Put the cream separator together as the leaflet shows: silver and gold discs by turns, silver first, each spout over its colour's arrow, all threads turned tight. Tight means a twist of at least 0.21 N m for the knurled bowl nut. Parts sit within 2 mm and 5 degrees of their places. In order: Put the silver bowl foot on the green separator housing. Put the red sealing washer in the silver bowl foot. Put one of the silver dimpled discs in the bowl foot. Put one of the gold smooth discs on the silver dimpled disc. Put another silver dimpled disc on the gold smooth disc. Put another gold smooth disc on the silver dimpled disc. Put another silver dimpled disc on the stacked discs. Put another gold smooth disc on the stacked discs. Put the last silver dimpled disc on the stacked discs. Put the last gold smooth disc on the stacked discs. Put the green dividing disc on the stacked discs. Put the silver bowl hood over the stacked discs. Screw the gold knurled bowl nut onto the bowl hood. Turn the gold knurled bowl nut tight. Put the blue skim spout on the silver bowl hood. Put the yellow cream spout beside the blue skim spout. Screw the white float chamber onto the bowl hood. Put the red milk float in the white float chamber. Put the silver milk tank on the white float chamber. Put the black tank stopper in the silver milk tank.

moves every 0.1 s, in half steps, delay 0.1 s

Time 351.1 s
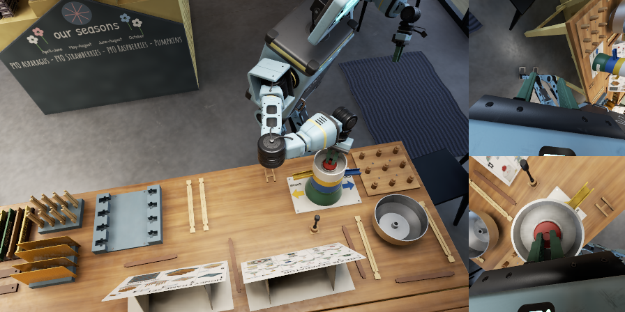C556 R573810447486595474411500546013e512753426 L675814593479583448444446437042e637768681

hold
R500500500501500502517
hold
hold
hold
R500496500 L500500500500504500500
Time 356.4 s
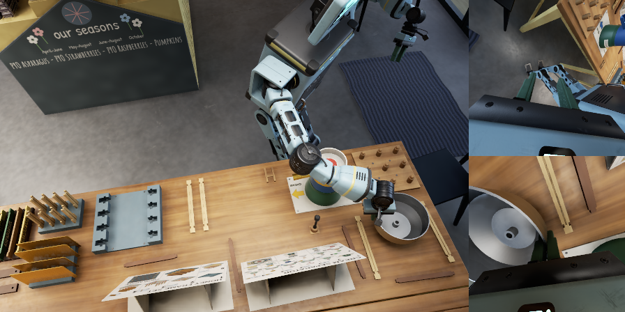C556 R616847402508600499401508508004e542774430 L675814593468582453426448458042e642767679

R470410515499486498500
R460408519500480500500
R459408520502478499500
R459406522502480499500e447456494
R457408521500480500500
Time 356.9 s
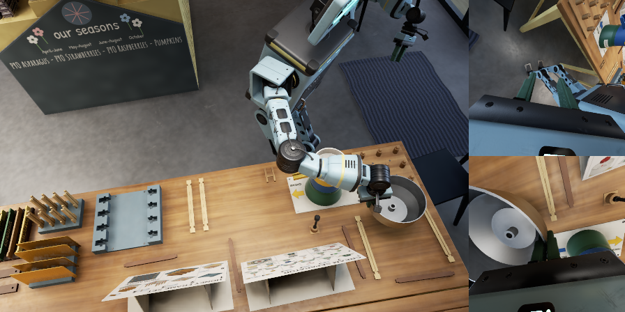C556 R606823407508600501401508491004e529764426 L674814593468582453426448458042e642767679

R457408521499478498500
R457408521501478497500
R458406523502478499500
R458406523502480499500
R458408523502480499500
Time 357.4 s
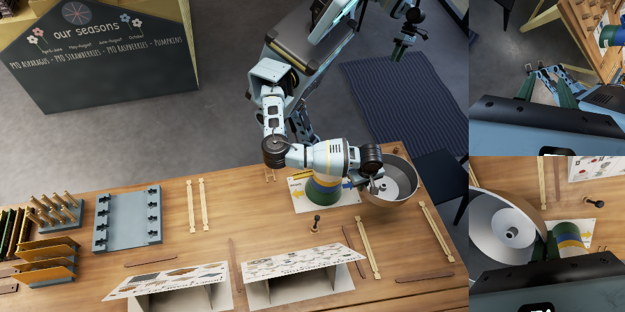C556 R593796413508600502405508469004e514753426 L674814593468582453426448458042e642767679

R449416524500478500500
R438426529500476500500e450476511
R426446536501474497500
R414466544501474497500
R409490546502476499500
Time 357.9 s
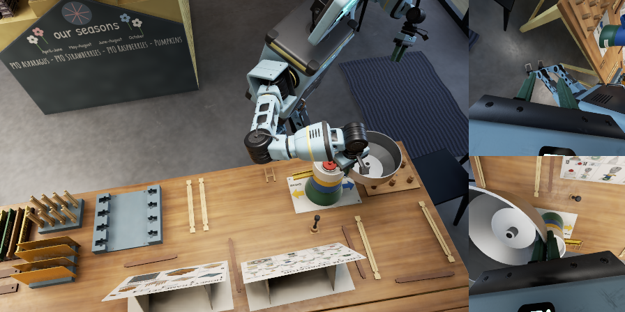C556 R577780420508600503414508450004e503749428 L675814593468582453426447458042e642767679

R410508543502478499500
R417520540502480499500
R429526537502482499500
R454528524
R481528511
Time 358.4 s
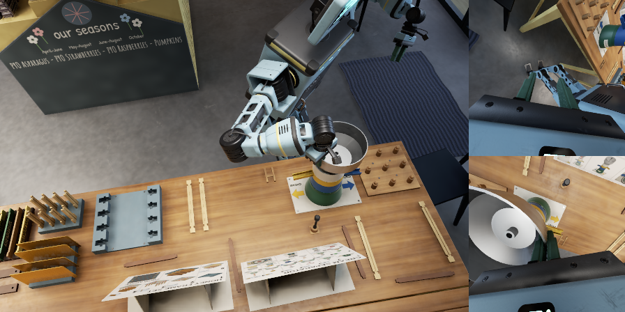C556 R554785431507600504425508435004e479756437 L674814593468582453426448458042e642767679

R496518502
hold
hold
hold
R501506506
R500516511500498500500
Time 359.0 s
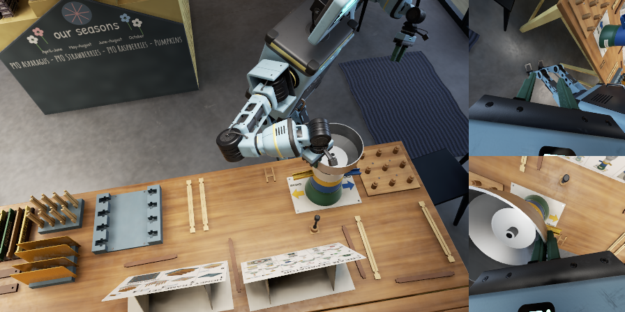C556 R554787431507600505425508435004e478757437 L674814593468582453426448458042e642767679

R500518509
R500514504
R501512502
R500512500
R500508500
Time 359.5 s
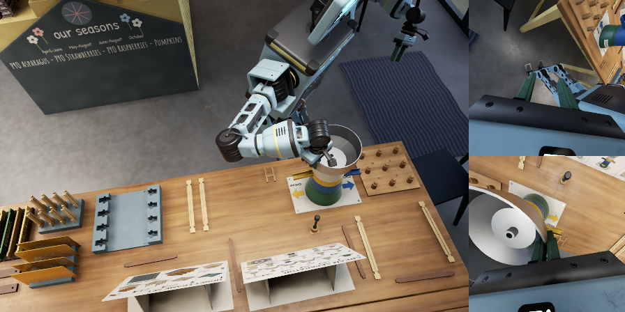C556 R554792433506600504425507434004e477758438 L674814593468582453426448458042e642767679

hold
hold
R502498499500500500500
R502496499499500503500
R501496497
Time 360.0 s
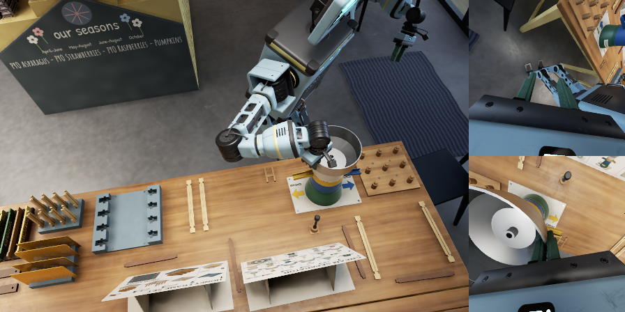C556 R554792432506600504425507434004e477758438 L674814593468582453426448458042e642767679

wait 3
R500500500
hold
hold
R500500500498500501515
hold
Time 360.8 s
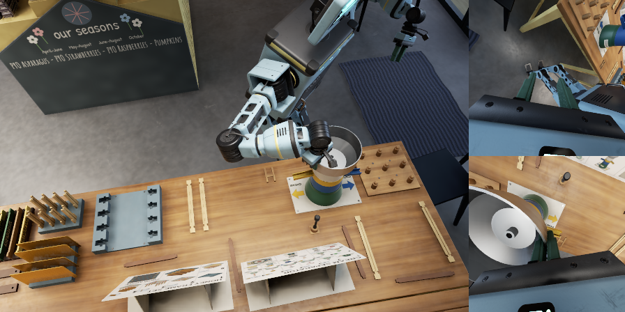C556 R554792432505600503425506434004e477758437 L674814593468582453426448458042e642767679

R500500500500500500500
hold
hold
hold
R500484500
R500464500
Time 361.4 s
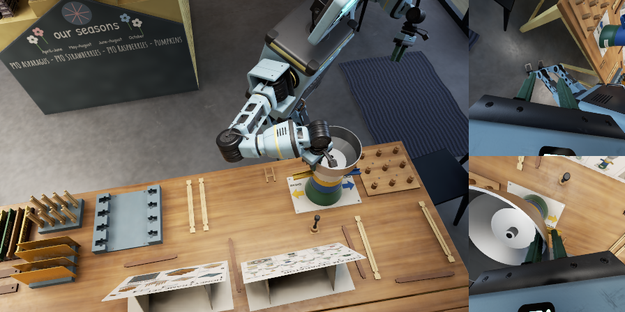C556 R554791432505600503425506434019e478758437 L674814593468582453426448458042e642767679

R502438499
R500420496500500500506
R503424471499502503500
R504444444499502503508e532474484
R506484419498500505500e523484488
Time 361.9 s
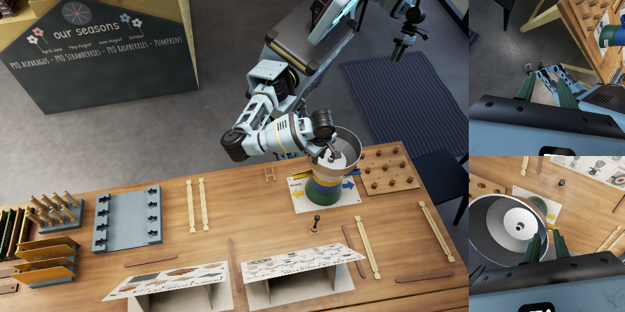C556 R554774428504600503425505435032e482754435 L674814594468582453426448458042e642767679

R504518404496500506509
R505538400496502506500
R504544404
R502562429497500503500
R501578458
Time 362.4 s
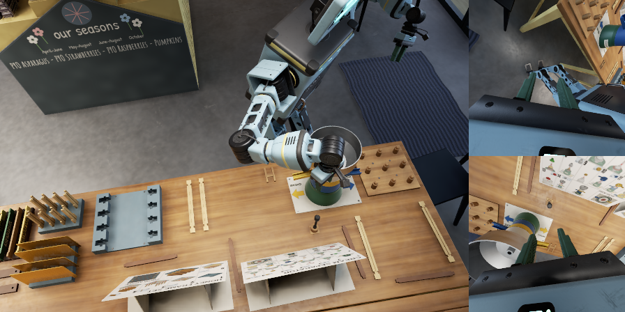C556 R556780404501600501424502435042e489753432 L674814593468582453426448458042e642767679

R500586480
R498588494497502499503
R498590501
R498590501
R498588501
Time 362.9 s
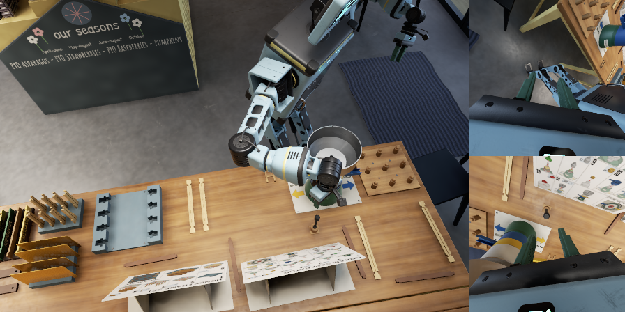C556 R556804400500600500423500436045e488758432 L674814593468582453426448458042e642767679

R500588500500498500500
R500584500e500508500
R499580503
R501560502
R498542501
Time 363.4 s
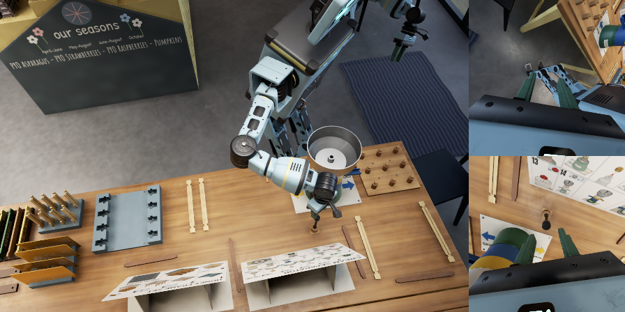C556 R556827400499600500424500435045e487762432 L674814593468582453426448458042e642767679

R500518500
R500506500
hold
hold
R500512500
R502524499501500497500
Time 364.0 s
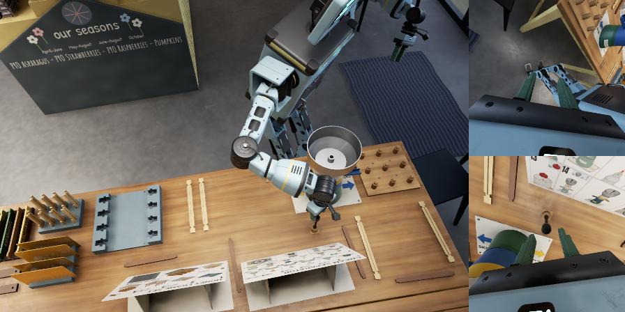C556 R556831400500600500424500435045e488763432 L674814593468582453426448458042e642767679

R502532499
R500534500
R500532500
R500524500
R500514500
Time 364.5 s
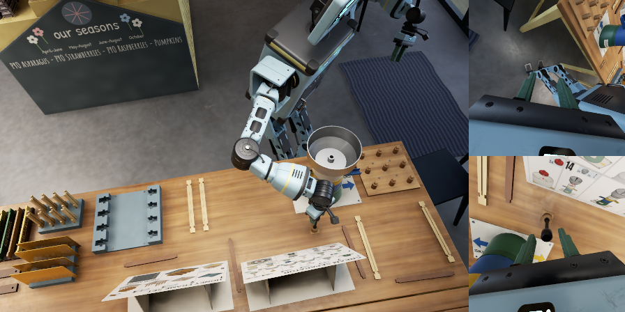C556 R557839400501600501424501435045e489765432 L674814593468582453426448458042e642767679

hold
hold
R500498500500500500471
hold
hold
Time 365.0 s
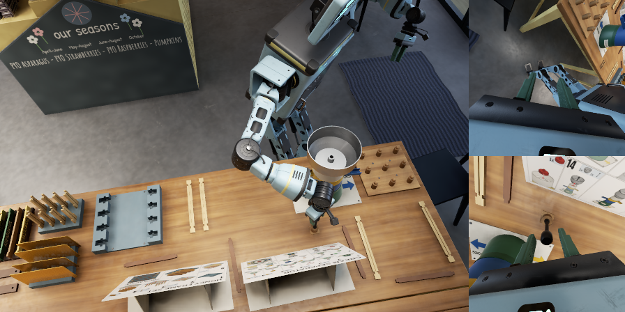C556 R557840400501600501424501435034e489765432 L674814593468582453426448458042e642767679

hold
hold
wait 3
R500484500
R500464500
R502438499
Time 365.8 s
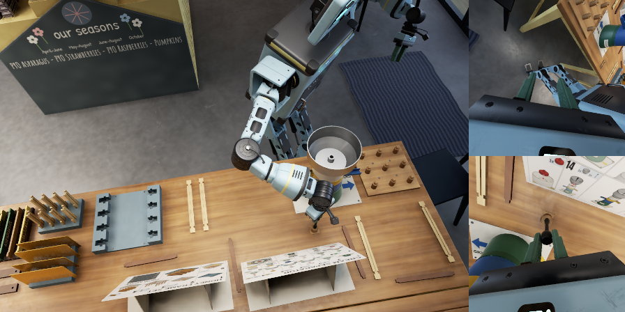C556 R557836400501600500424501435021e488765432 L674814593468582453426448458042e642767679

R502416499
R500402500
R500398500
R502396499
R502394499e507474497
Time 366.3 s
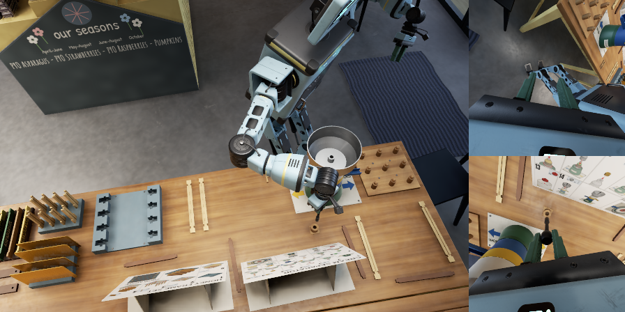C556 R557813400501600500424501435021e486761433 L674814593468582453426448458042e642767679

R502396499501502502500e511472495
R502396499e517474495
R500396500e519476494
R501394497e524468494 L500498500499500498500
R502400499 L500504500e500506500
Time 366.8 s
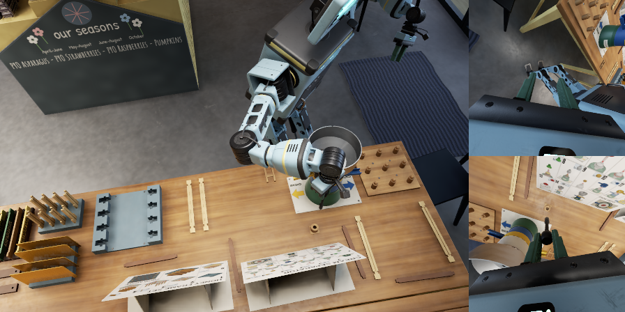C556 R557782400501600501423501436021e491753431 L674814593469583453426448458042e642766679

R505396502e530458494
R520404511
R538410523
R558436538e541426509
R571452552
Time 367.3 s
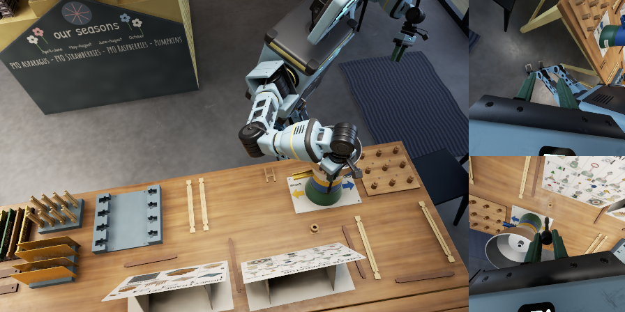C556 R564757405500600501424501435021e501737431 L674814593469583453426448458042e642767679

R562460569
R543460579e523468508
R512458588e496460517
R488462594e476468519
R481474597e474478516
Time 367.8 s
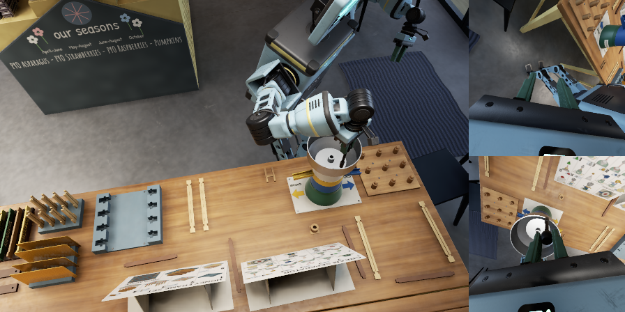C556 R573747424500600500424500435021e506729433 L675814593469583453426448458042e642767679

R487494597e482488510
R504520585e493498503
R516544567e502502499
R514558542
R506562519
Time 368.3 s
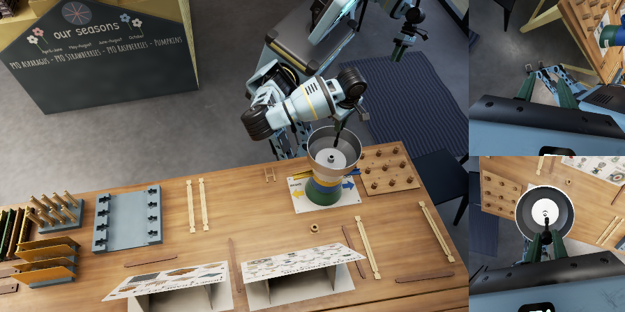C556 R573753447500600500424499435021e502727435 L675814593469583453426448458042e642767679

R501566506
R498564501
R500552500
R500538500
R500520500
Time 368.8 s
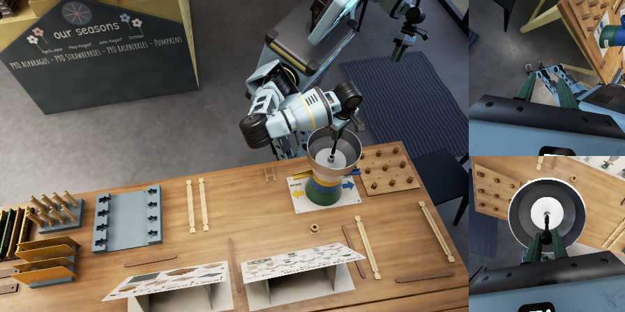C556 R573767448500600500424500435021e500733433 L674814593469583453426448458042e642767679

hold
hold
R500500500
R500504500
R499510503
R499512503
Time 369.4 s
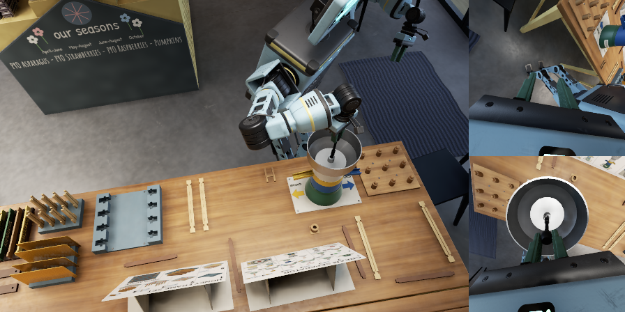C556 R573769448500600500424500436021e500734433 L675814593469583453426448458042e642767679

R498510501498500501500
R500510500
R500512500
R500512500e496498502
R500512500
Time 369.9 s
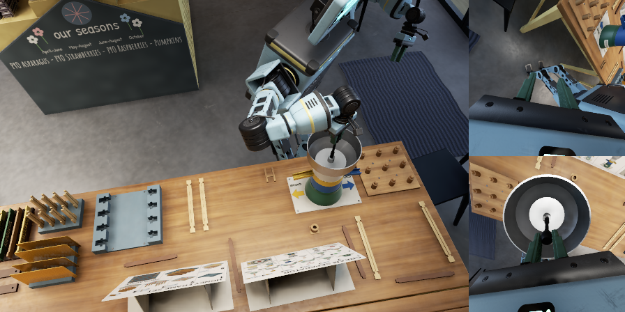C556 R572773448499600500424499436021e499735433 L675814593469583453426448458042e642767679

R500510500
R500512500
R500510500
R500510500
R498512501
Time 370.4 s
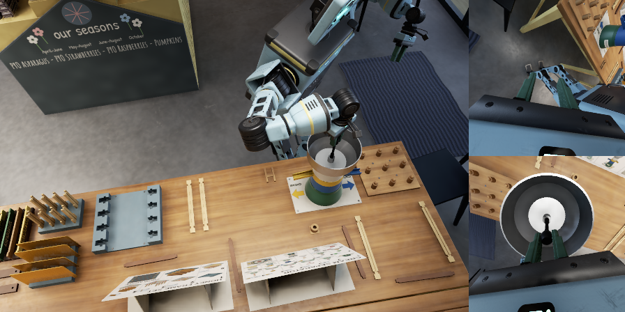C556 R572776448500600499424499436021e499736432 L674814593469583453426448458042e642767679

R498512501
R500510500
R500510500
hold
R500502500
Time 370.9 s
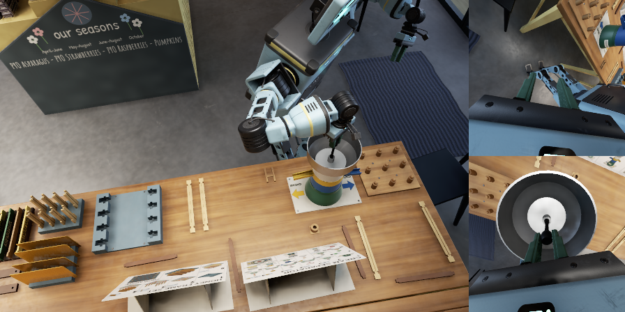C556 R572779448500600499424499436021e498737432 L675814593469583453426448458042e642767679

hold
hold
R500500500500500500517
hold
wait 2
R500492500
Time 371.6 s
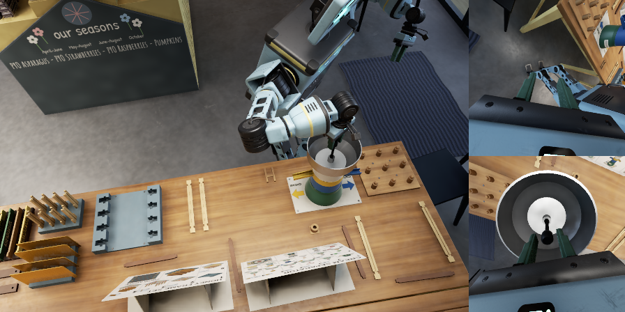C556 R572779448500600499424499436038e498737432 L674814593469583453426448458042e642767679

R500476500
R487460499
R464446498500500500503
R437450497500500500506
R413468496
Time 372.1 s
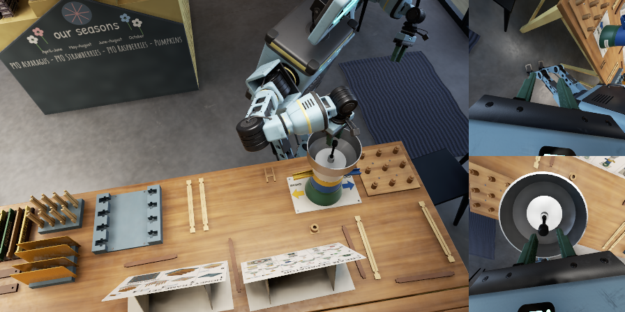C556 R569771448500600499424500436041e496736433 L675814593469583453426448458042e642767679

R411486497501500502504
R428494499
R442496497
R454496498e462518518
R471498499e472502516
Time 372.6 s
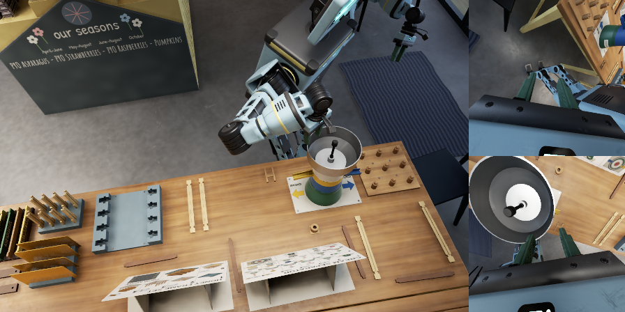C556 R548766447500600500424499435048e481746437 L674814593469583453426448458042e642767679

R489500500500500500500
hold
hold
hold
hold
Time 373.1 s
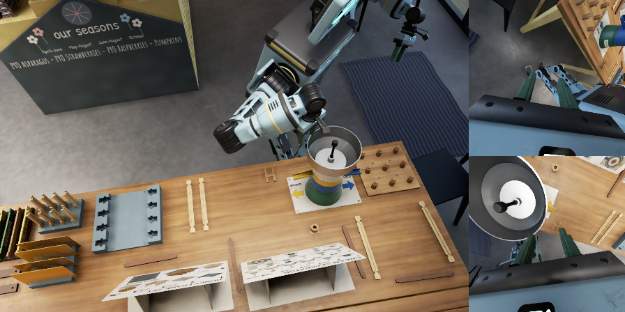C556 R545766447500600500424500435048e477747439 L675814593469583453426448458042e642767679

B495500500
B483500500
B468500500
B455500501
B447500501
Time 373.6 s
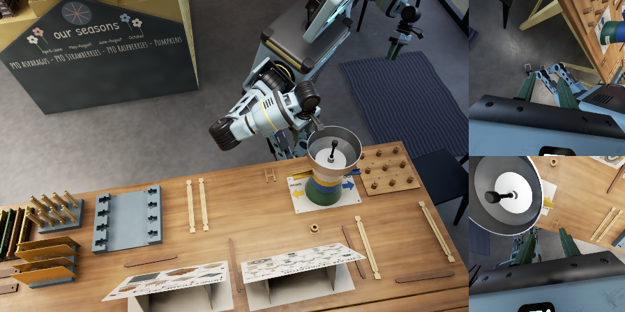C556 R536766454499600500424499435048e468747447 L665814601469583453426448458042e632767686

B445500501
L500500500 B449500500
B458500500
B471500500
B487500501
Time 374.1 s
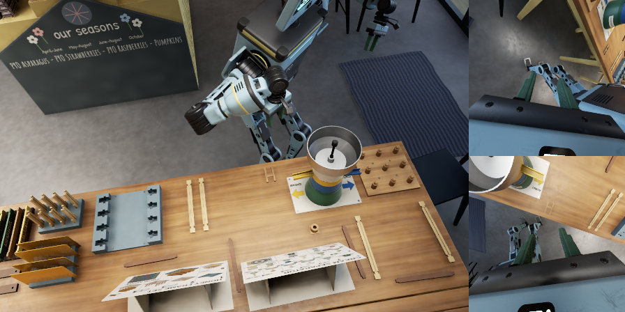C556 R515765471500600499424500435048e449747462 L645814618469583453426448458042e613767702

hold
hold
hold
hold
hold
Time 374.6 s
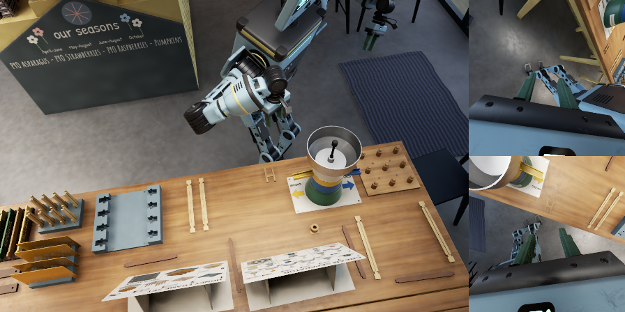C556 R516766470500600500424500435048e449747462 L645814618469583453426448458042e612767703

hold
hold
hold
hold
hold
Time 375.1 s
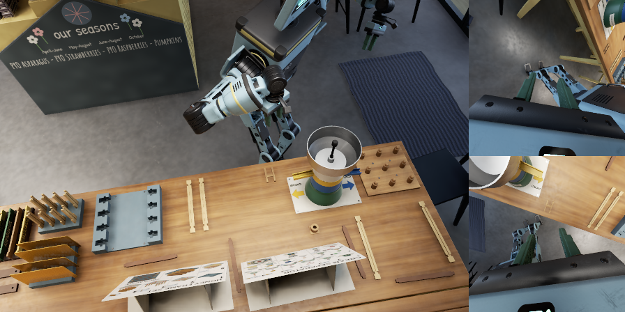C556 R516766470500600500424499435048e448747462 L645814618469583453426448458042e612767703

hold
hold
hold
hold
hold
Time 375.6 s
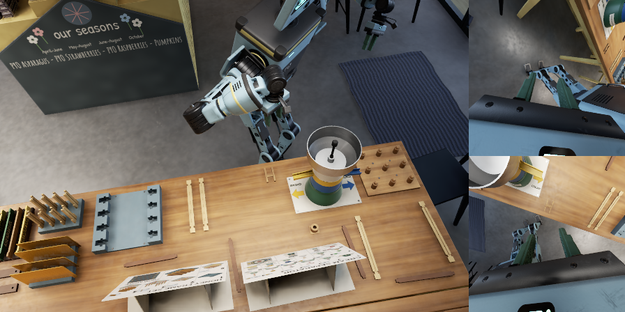C556 R516766470500600500424500435048e448747463 L645814618469583453426448458042e612767703

hold
hold
hold
hold
hold
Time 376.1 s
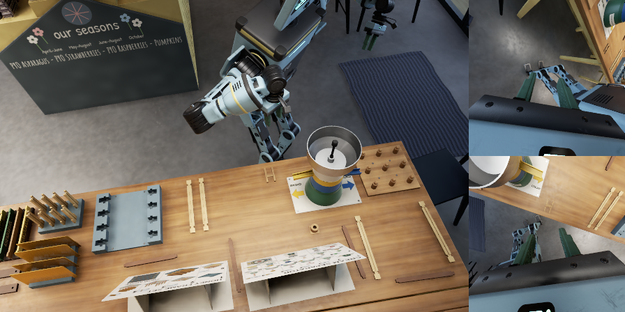C556 R516766470500600500424500435048e448747463 L645814618469583453426448458042e612767703

done
